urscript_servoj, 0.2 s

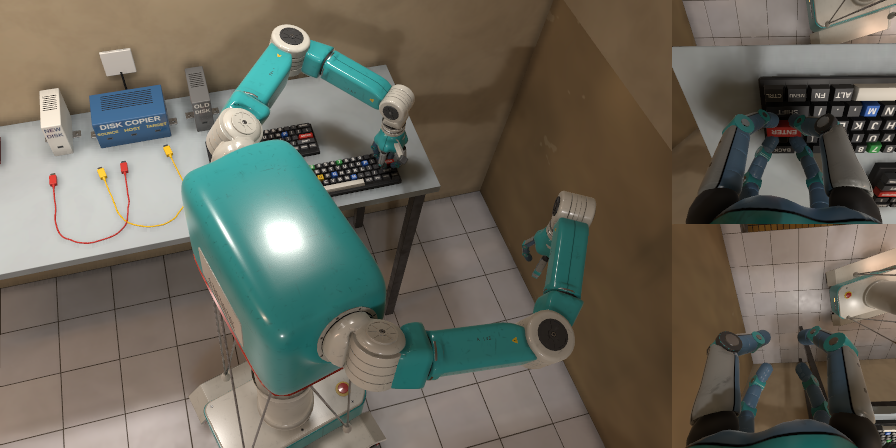R joints 74 39 -56 72 -103 98 107, 565 -211 934, 1 0 -100, -45 89 -1, 44, tips 0 -29 123, 29 0 124, 0 29 123, -29 0 123. L joints 70 60 -74 104 -96 79 -92, 454 255 863, 0 -1 -100, -87 -49 0, 21, tips 0 16 123, 17 0 123, 0 -18 123, -18 0 123. Torso joints 427. Base. Camera -267 -586 2194, 31 46 -83, 86 -50 5
servoj([1.2940, 0.6830, -0.9710, 1.2497, -1.7949, 1.7054, 1.8664]) # right
rq_move(166) # right
set_thumb([0.000, -0.029, 0.123]) # right
set_index([0.029, 0.000, 0.124]) # right
set_middle([0.000, 0.029, 0.123]) # right
set_ring([-0.029, 0.000, 0.123]) # right
servoj([1.2181, 1.0438, -1.2922, 1.8152, -1.6779, 1.3824, -1.6062]) # left
rq_move(213) # left
set_thumb([0.000, 0.016, 0.123]) # left
set_index([0.017, 0.000, 0.123]) # left
set_middle([0.000, -0.018, 0.123]) # left
set_ring([-0.018, 0.000, 0.123]) # left
set_torso([0.427])
set_base([0.000, 0.000, 0.0000])

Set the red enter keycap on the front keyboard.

set_thumb([0.000, -0.028, 0.123]) # right
set_middle([0.000, 0.028, 0.123]) # right
servoj([1.2142, 1.0463, -1.2938, 1.8087, -1.6781, 1.3784, -1.6343]) # left
rq_move(243) # left
set_thumb([0.000, 0.010, 0.121]) # left
set_index([0.011, 0.001, 0.121]) # left
set_middle([-0.001, -0.011, 0.120]) # left
set_ring([-0.010, 0.000, 0.120]) # left
